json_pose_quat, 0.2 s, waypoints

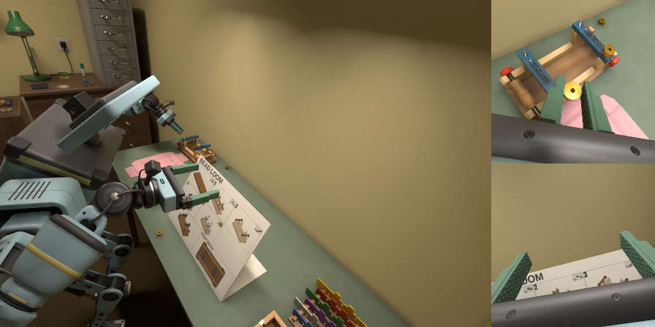R 505 -313 383, 94 35 -7, 35 -94 -3, 110. L 442 434 158, 70 -26 -66, -35 -94 -1, 21. Base. Camera 459 -808 770, 25 80 -55, 97 -23 11
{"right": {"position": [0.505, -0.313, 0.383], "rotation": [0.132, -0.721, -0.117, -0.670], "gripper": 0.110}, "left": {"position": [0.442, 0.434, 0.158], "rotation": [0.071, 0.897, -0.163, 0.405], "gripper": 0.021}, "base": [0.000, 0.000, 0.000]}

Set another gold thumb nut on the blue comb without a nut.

{"right": {"rotation": [0.132, -0.722, -0.117, -0.669]}, "left": {"position": [0.432, 0.460, 0.145], "rotation": [0.061, 0.899, -0.129, 0.415], "gripper": 0.013}}
